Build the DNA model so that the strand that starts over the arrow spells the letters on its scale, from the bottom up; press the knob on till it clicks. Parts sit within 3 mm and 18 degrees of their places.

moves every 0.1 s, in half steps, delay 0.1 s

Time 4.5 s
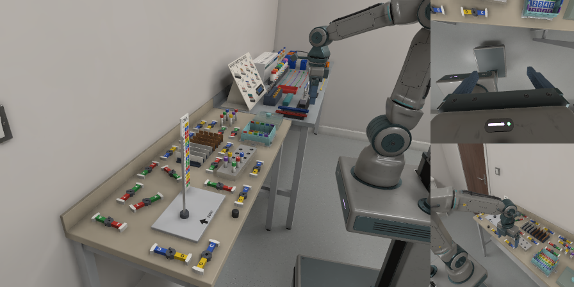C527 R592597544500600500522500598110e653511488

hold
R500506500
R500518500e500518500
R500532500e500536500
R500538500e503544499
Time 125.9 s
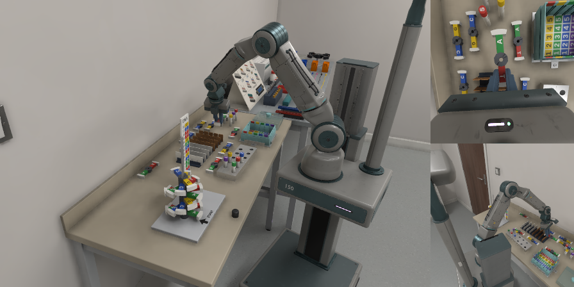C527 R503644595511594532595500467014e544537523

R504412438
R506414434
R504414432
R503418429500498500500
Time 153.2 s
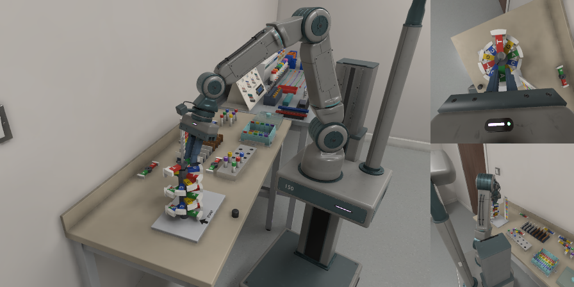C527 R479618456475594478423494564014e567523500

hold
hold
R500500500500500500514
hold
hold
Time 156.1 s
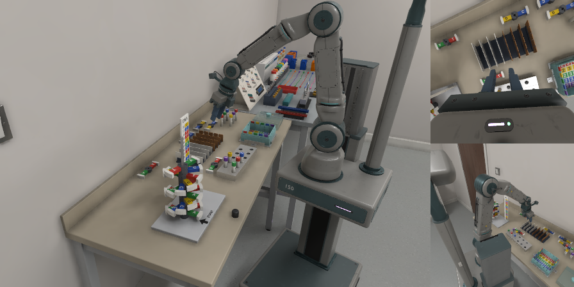C527 R498624556472594518564504577028e581519511

R485536605499558504500
R484536602499556504500
R478536600499556504500
R476538600499556504500
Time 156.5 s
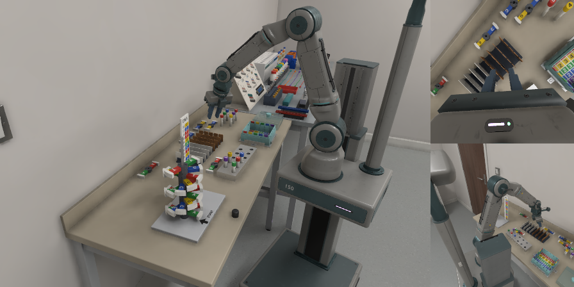C527 R495632578480594527590507544028e567524520

R474542599501554503500
R471544598501552503500
R466544594501550504500
R464544591501548504500
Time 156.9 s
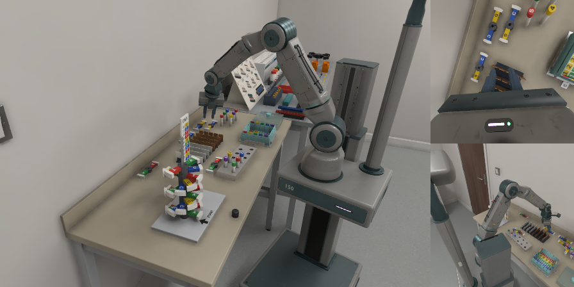C527 R489640599490594533599509505028e550534528

R461548588501548503500
R458550585501544503500
R458552581501538503500
R465546566501526503500
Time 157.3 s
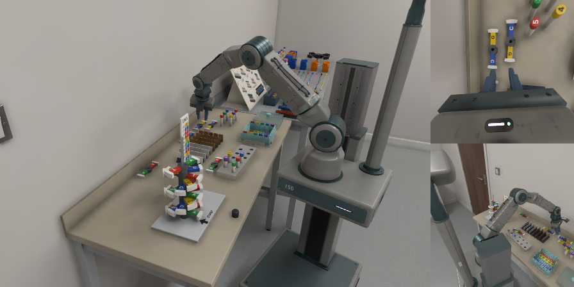C527 R481651618500594535595510472028e533551537

R473536541501512503500
R484522522
hold
hold
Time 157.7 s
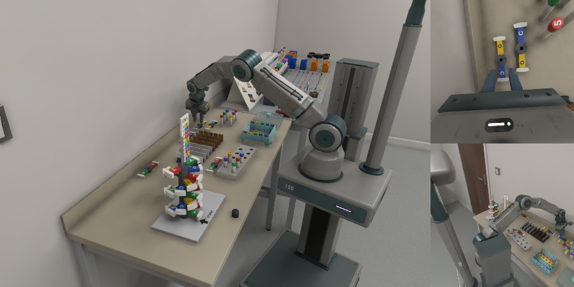C527 R476658626502594535592511464028e526564545

hold
hold
hold
R500512500
R497524501
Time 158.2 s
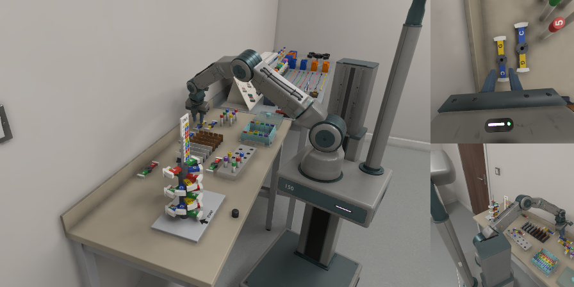C527 R476658626502594535593512464028e526564545

R495538502
R495544502
R497536501
R497522501
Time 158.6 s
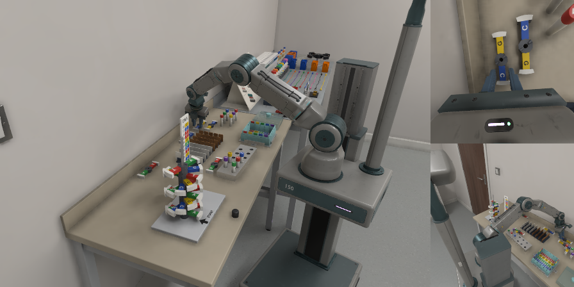C527 R476666626502594535593511464028e524569546

hold
hold
R500502500500500500472
hold
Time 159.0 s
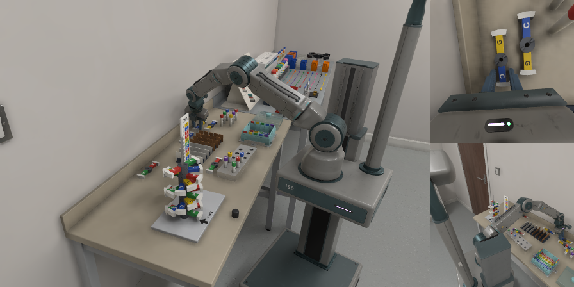C527 R475667626502594535593511464028e524570546

hold
hold
R501494498
R503478499
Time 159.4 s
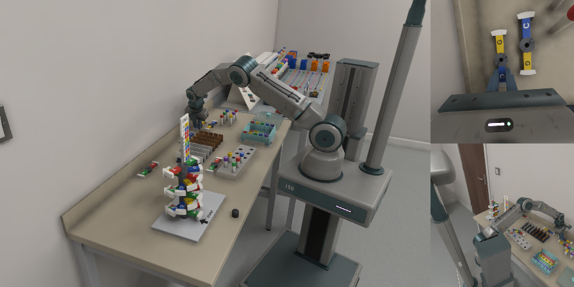C527 R475667626502594535593511464014e524570546

R510452489e518462489
R521428471500498500500e528436474
R530418451501496498500e534420457
R535420436499496497500
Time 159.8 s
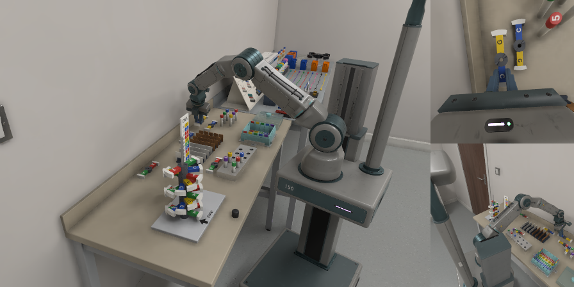C527 R478656622501594535593512465014e527563544

R537428424499494497500
R535434417499492496500
R533438410499492496500
R531442409498492495500
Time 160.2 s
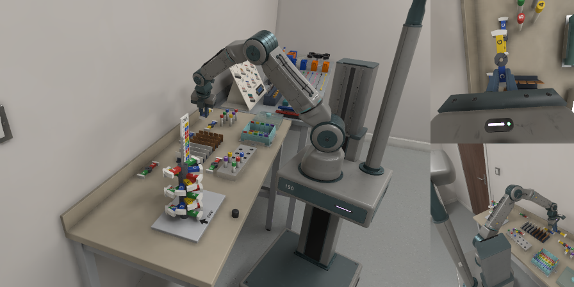C527 R485641606501594535595510470014e536545531

R532444407498492495500
R528446406499492496500
R525448403499492496500
R521450402499492496500
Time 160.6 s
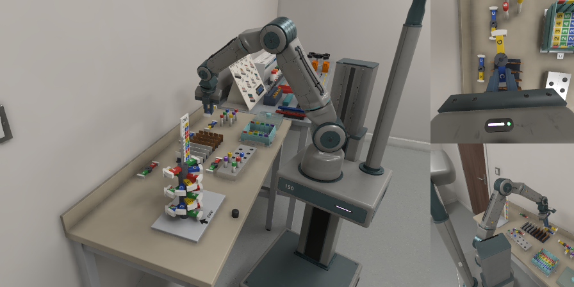C527 R491630586502594535597507476014e547533517

R519452401498492495500
R517452402498492495500
R515452401499490496500
R512454398499490496500
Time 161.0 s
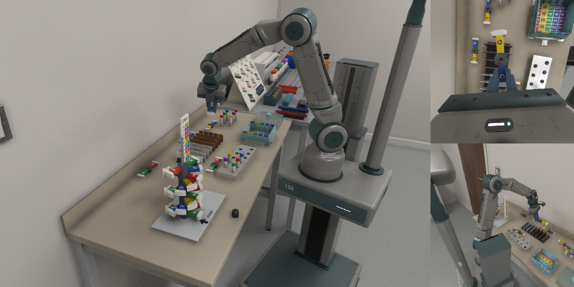C527 R495619565502594534598504482014e560525508

R510456398499492496500
R505456398499492497500
R503458398499492497500
R502458397499492496500
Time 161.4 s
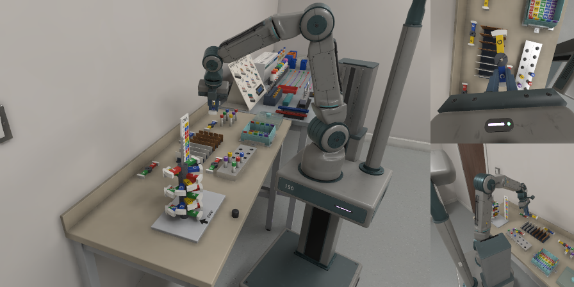C527 R497610544502594534599502489014e573521503

R500458396499494496500
R495460397499494496500
R493462396499494497500
R491462396
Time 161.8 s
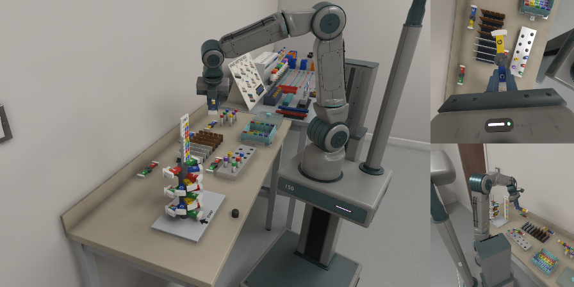C527 R496601522503594534600499494014e578520501

R490462395
R485464396
R483468397
R481470396
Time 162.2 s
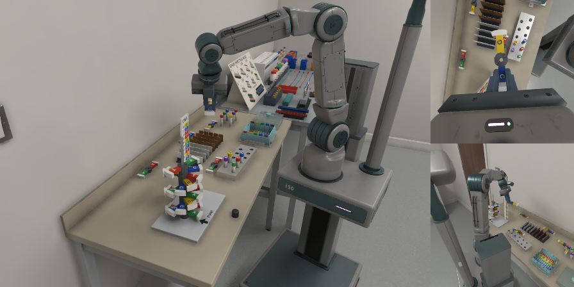C527 R493593500503594534600499495014e577520497

R477470395e464514471
R474472396
R472474397
R468476396
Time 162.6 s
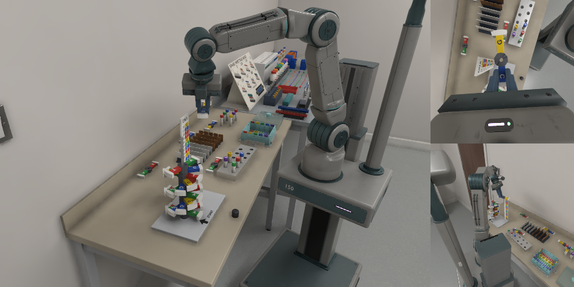C527 R488587478503594534600499494014e569523490

R464482395
R461488398
R460498402
R458512407
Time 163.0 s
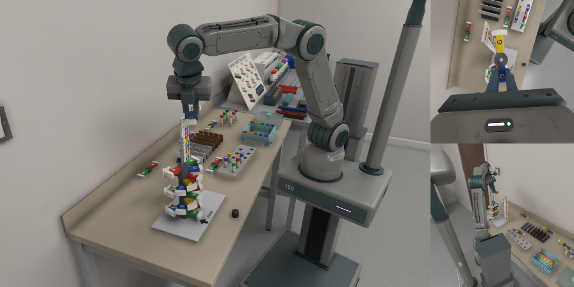C527 R480583456503594534600499495014e558530478

R463524428
R478532459
R493526485
R499512497
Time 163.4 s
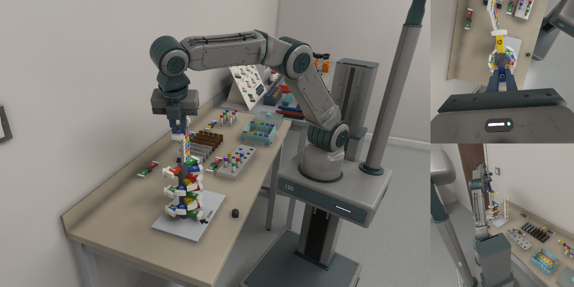C527 R474588443503594534600499495014e548540468

R498504499
hold
hold
R500506500500500506500
R499512502501498511500
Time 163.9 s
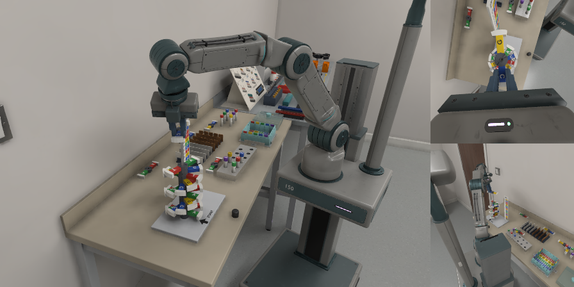C527 R474589443503594534600499495014e547541468

R502516501
R500518500
R498526499
R500536500
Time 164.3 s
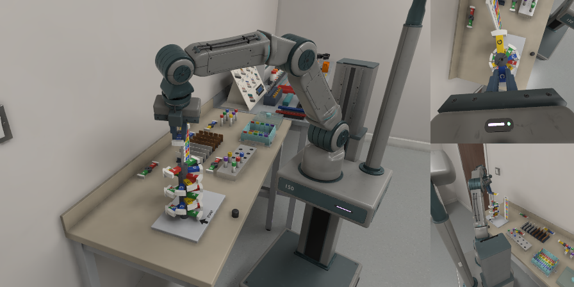C527 R474593443498594534600504496014e550539468

R498562499
R498578499
R498580499
R498570499e490508499
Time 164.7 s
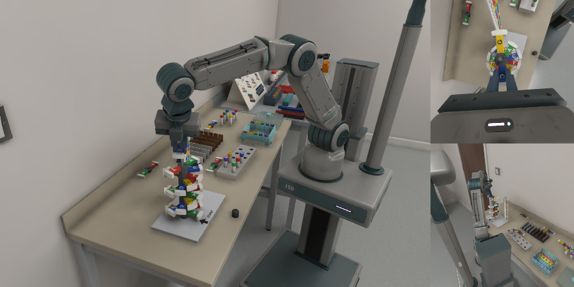C527 R474604443498594534600503495014e550539468

R498548499
R498528499
hold
hold
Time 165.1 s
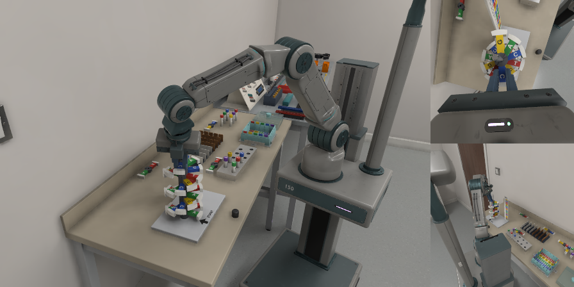C527 R474615443499594534600503495014e548540467

R498500499
hold
R498500499500500500514
hold
hold
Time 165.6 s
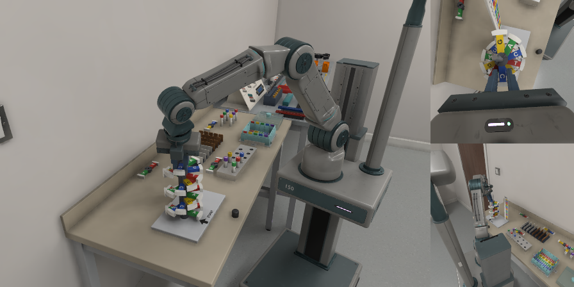C527 R474616443499594534600503495028e548541467

hold
R501496498
R502484494
R503464491500498500500
R505434491500494500500
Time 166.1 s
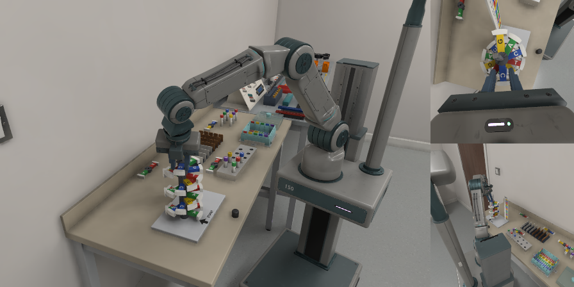C527 R474614443499594534600503495028e548541467

R511410499500488500500
R516398520501476498500
R520400541501462496500
R518408559501452496500
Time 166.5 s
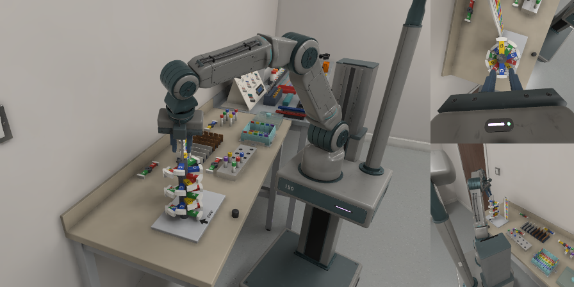C527 R476597443495594534600503505028e553536470

R516416571501448496500
R512428582501448496500
R507440591502446494500
R498458599502444494500
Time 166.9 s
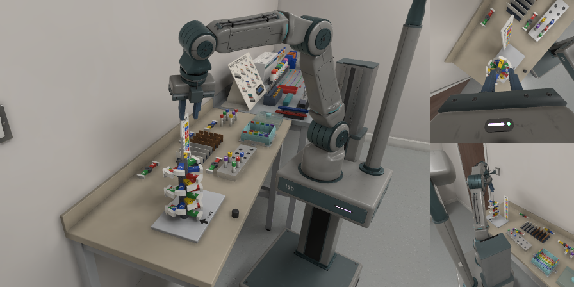C527 R479580457486594531591501541028e564527482

R492474603504442495500
R483496604503442497500
R476514600503440497500
R468532593505440498500
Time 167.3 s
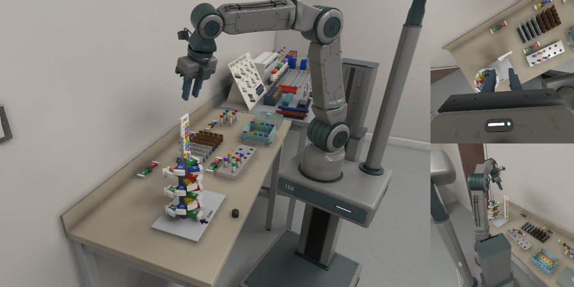C527 R478574479477594524567497574028e574521494

R464544585505440498500
R461554577505442498500
R459562570506442500500
R458568560506442500500
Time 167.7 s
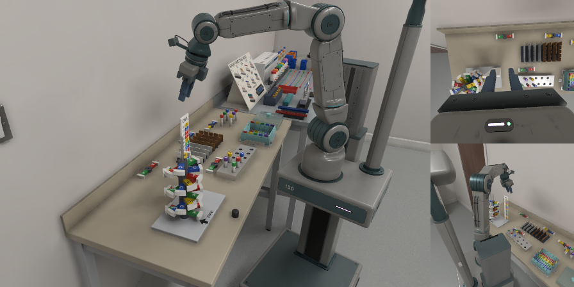C527 R471583497470594515530494595028e575520499

R460570554506444500500
R460572550504444499500
R457576545504444501500
R456580542506444502500
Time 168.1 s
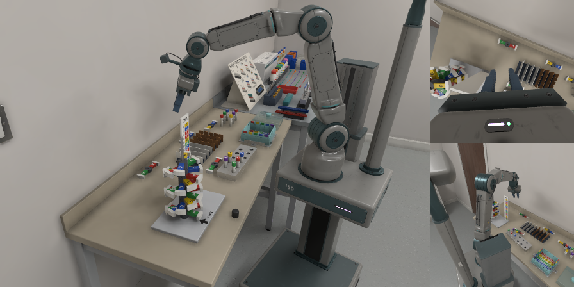C527 R462597509466594505489490599028e568522503

R457582540506444502500
R456586536503442503500e436532550
R455590533503442503500e433540559
R455594533505444504500
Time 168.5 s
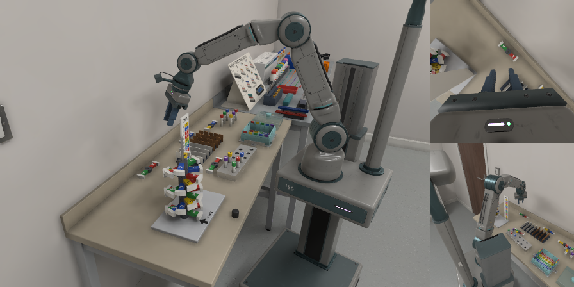C527 R453615517465593493451487586028e555528510

R454596529504446506500
R457598526502446505500
R458598524501450504500
R459598520501454503500
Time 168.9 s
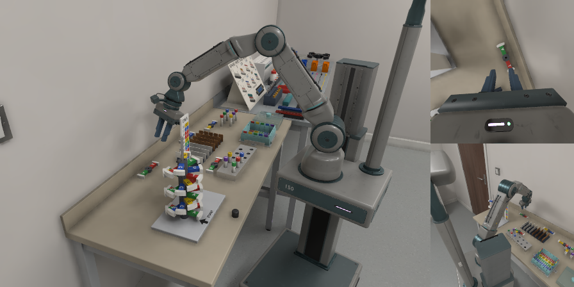C527 R444635524467593482421484560028e540540524

R465594515503460503500
R475574511501476503500
R485548506
R495522502
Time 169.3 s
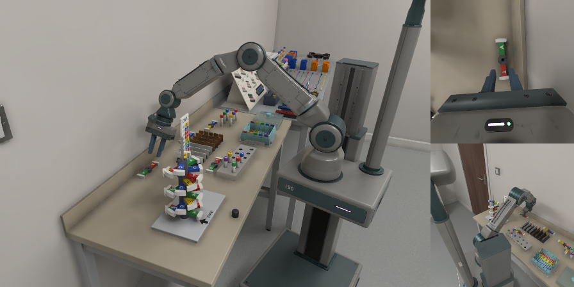C527 R436654527472592474408482536028e528555534

hold
R500500500
hold
R500502500
R497510501
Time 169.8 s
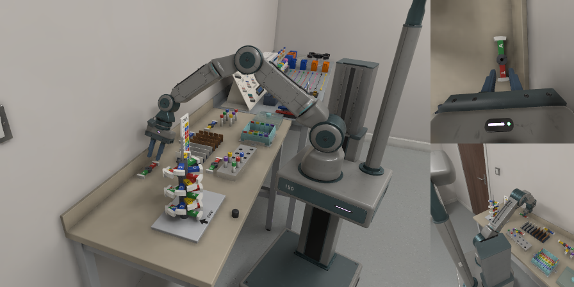C527 R436657528472592474408482536028e527557535

R496522501
R493536502
R493544502
R495534502
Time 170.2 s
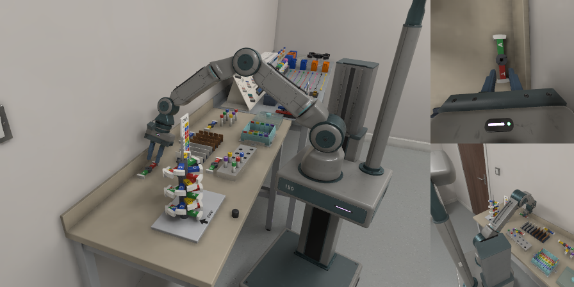C527 R435661528472592474408482536028e525560535

R497520501502500501472
R499508502
R500504500500500500500
hold
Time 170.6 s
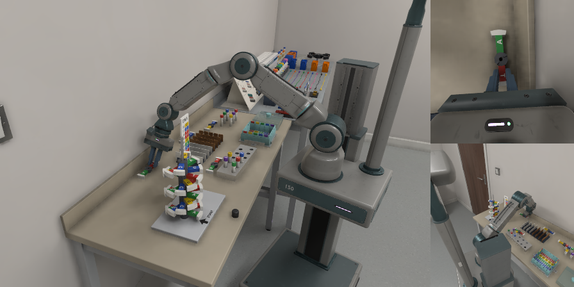C527 R434666528471592475409481536015e523563536

R500502500
R503490499
R508468496
R511436487
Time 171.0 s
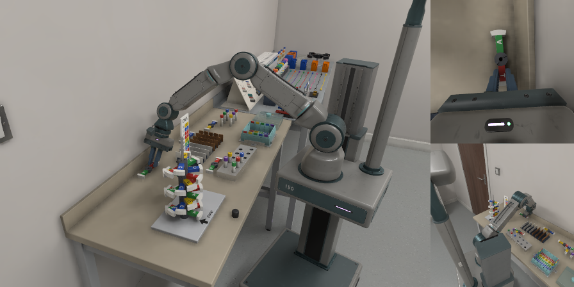C527 R434665528471592474408482536014e524562536

R510410476
R509398463
R507400454
R508402446
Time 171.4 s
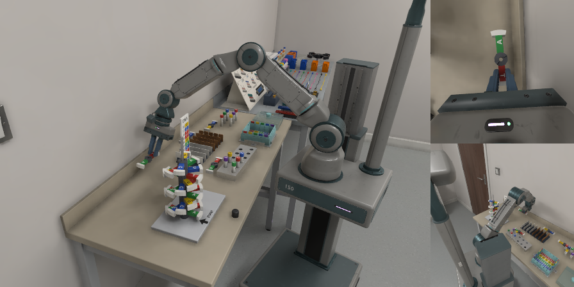C527 R436649523471592475409481536014e530552531

R508406439
R511408436
R512410434
R513414431
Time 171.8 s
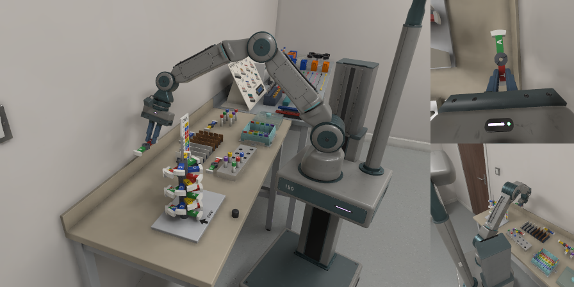C527 R438629511471592475408481536014e536543523

R516418427500498500500
R522420425498490499500
R529422423497480497500
R534428421498464493500
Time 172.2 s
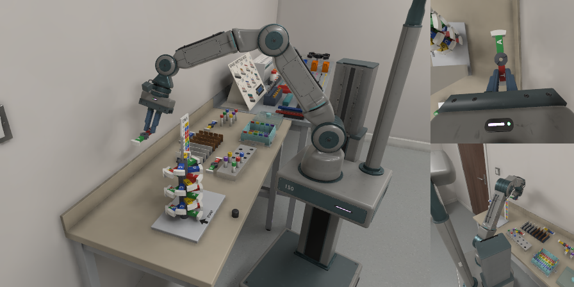C527 R441611496472592474407482533014e543536515

R538434420499452489500
R544440422498444487500
R549446424498442487500
R555452426500442487500
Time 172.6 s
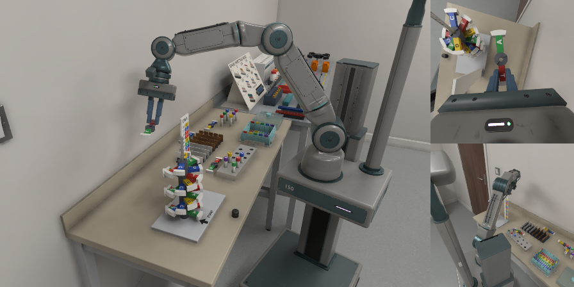C527 R449597479488593466401488502014e543536512

R561458426502444488500
R569470429504446489500
R571482434503450491500
R557498450502464494500
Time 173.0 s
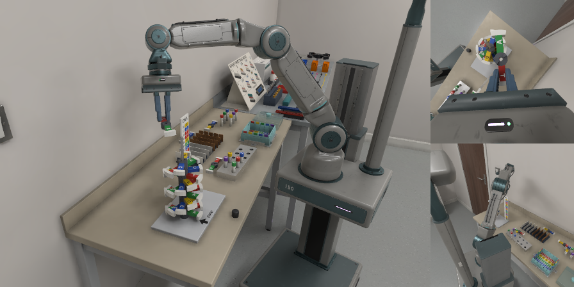C527 R462588464510594467408497462014e540537507

R536510470501480496500
R517510489
R505504498501498498500
hold
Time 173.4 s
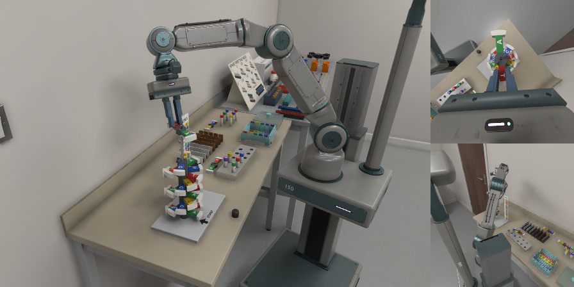C527 R470589456519594471416500446014e542536504

hold
R499502502496502507500
R499506502494502513500
R501510503494502513500
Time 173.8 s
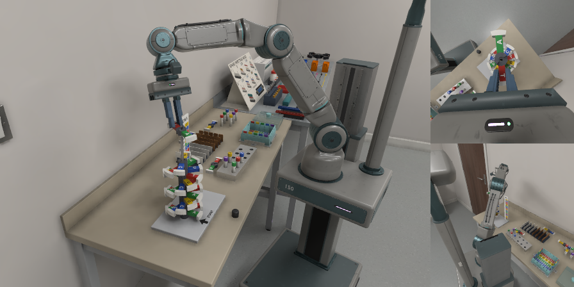C527 R470589456518594470416499446014e542535504

R499516502495502509500
R499518502496502505500
R500524500
R500544500
